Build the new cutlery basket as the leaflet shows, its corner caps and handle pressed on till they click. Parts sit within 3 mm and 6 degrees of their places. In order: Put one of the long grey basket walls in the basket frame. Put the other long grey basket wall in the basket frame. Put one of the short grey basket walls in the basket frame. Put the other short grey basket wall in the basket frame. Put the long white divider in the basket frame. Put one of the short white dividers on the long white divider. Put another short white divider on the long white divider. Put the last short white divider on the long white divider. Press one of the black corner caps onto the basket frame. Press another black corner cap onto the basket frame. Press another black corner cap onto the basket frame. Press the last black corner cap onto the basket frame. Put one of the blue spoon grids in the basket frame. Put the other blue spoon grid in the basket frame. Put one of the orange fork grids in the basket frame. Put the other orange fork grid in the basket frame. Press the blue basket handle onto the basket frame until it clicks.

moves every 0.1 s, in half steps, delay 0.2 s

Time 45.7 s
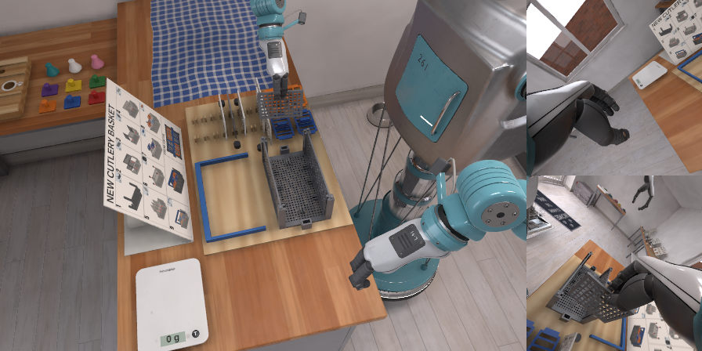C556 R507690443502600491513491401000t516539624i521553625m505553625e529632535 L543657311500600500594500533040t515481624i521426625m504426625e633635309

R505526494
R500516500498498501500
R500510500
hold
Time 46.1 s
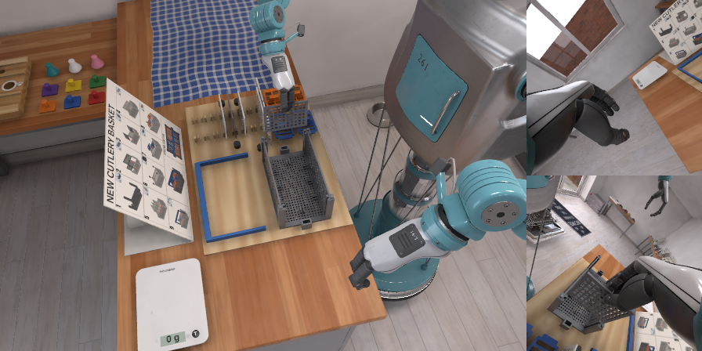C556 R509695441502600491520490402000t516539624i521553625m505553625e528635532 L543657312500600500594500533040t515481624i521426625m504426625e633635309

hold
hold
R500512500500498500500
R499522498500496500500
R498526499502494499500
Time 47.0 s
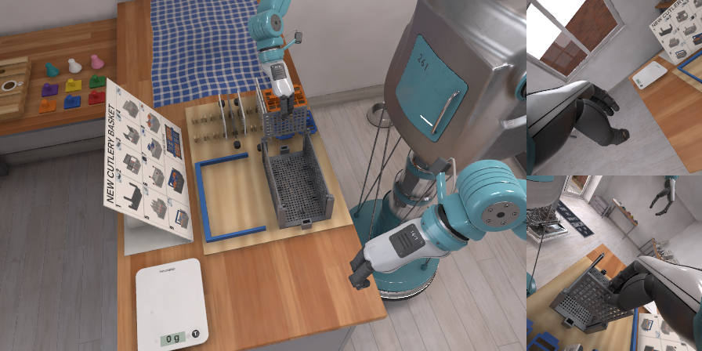C556 R509701441503600491523491403000t516539624i521553625m505553625e527639530 L543657311500600500594500533040t515481624i521426625m504426625e633635309

R500508500
hold
hold
hold
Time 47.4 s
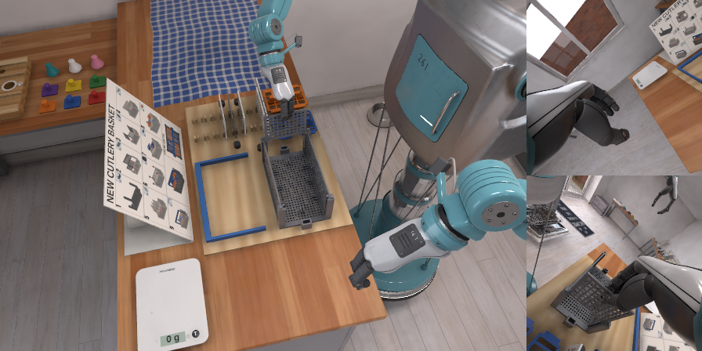C556 R509703441503600491523491403000t516539624i521553625m505553625e527640530 L543657312500600500594500533040t515481624i521426625m504426625e633635309

R500516500
R500534500
R500554500e497520490
R500568500499500502500e496526487
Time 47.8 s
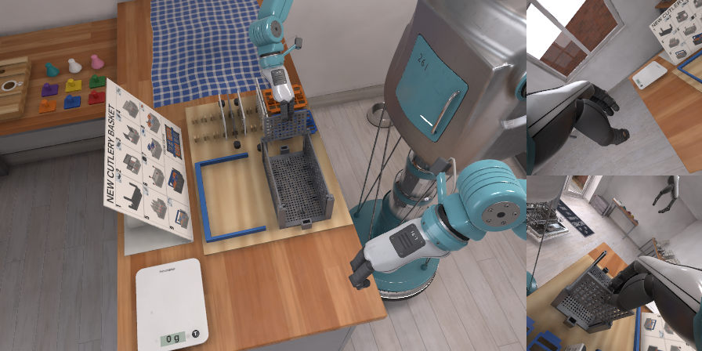C556 R509707441503600491523491403000t516539624i521553625m505553625e527641530 L543657312500600500594500533040t515481624i521426625m504426625e633635309

R500568500
R502560499
R500546500
R500536500
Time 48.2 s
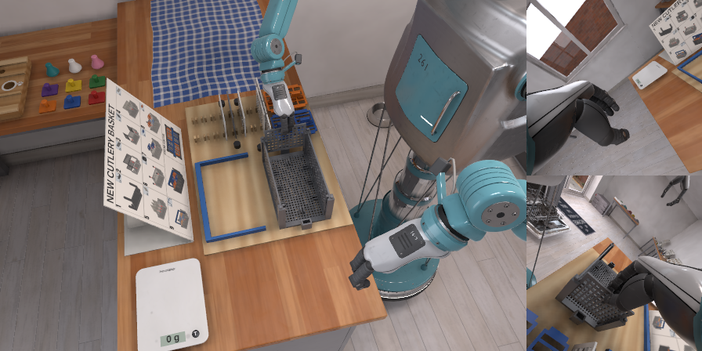C556 R509720440502600491523490403000t516539624i521553625m505553625e526648527 L543657312500600500594500533040t515481624i521426625m504426625e633635309

R500526500
R500518500
hold
R500502500
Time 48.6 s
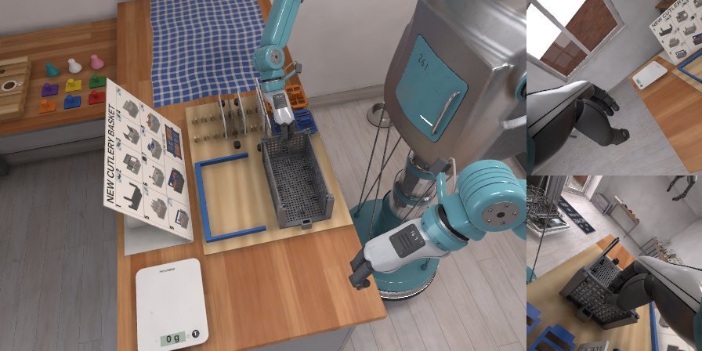C556 R509727440502600491523490403000t516539624i521553625m505553625e527651526 L543657312500600500594500533040t515481624i521426625m504426625e633635309

hold
Rt503519492
Rt502515494i499491496m500494497
Rt501505498i500497499m500498499
Rt500499500i500501500m500501500
Rt500499500i500501500
Rt500499500i500502500m500502500
Rt500498500i500502500m500503500
Rt500495500i500506500m500507500
Rt500495500
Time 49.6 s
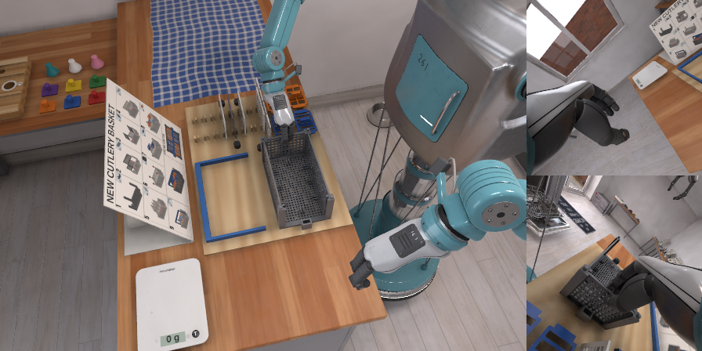C556 R509727440502600491523491403003t516537624i521555625m505555625e527651526 L543657312500600500594500533040t515481624i521426625m504426625e633635309

Rt500497500
hold
R500496500m499500500
R500482500
